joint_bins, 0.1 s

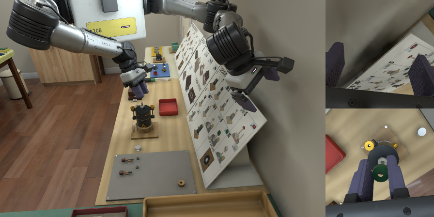R joints 94 7 -122 131 47 -64 -81, 314 36 998, 28 24 -93, 64 -77 -1, 23. L joints 83 18 -82 56 46 -107 -139, 702 254 1131, 11 60 -79, 21 -79 -57, 94. Torso joints 526. Base. Camera 1088 -167 1415, -79 30 -53, 38 92 -5

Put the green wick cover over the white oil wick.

126 127 127 126 126 128 128 0 128 128 128 128 128 128 128 255 128 128 128 128
